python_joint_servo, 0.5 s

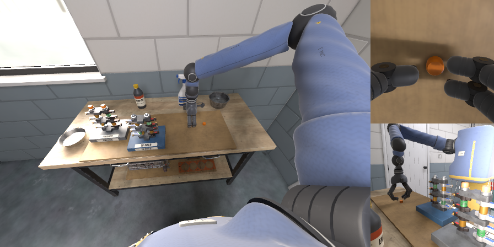R joints 110 37 -125 111 -63 7 -10, 718 -221 38, 0 1 -100, -99 17 0, 29, tips 0 -27 159, 15 25 160, -15 25 160. Torso joints 698. Base. Head -15 45. Camera 135 -27 655, 67 -18 -72, -26 -97 0
arm.servo_j([1.925, 0.651, -2.189, 1.932, -1.101, 0.122, -0.180])
arm.gripper.move(0.029)
arm.move_thumb(0.000, -0.027, 0.159)
arm.move_index(0.015, 0.025, 0.160)
arm.move_middle(-0.015, 0.025, 0.160)
torso.move(0.698)
base.move(0.000, 0.000, 0.000)
head.move(-0.264, 0.792)

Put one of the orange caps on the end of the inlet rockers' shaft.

arm.servo_j([1.887, 0.647, -2.194, 1.919, -1.083, 0.091, -0.186])
arm.move_thumb(0.000, -0.026, 0.158)
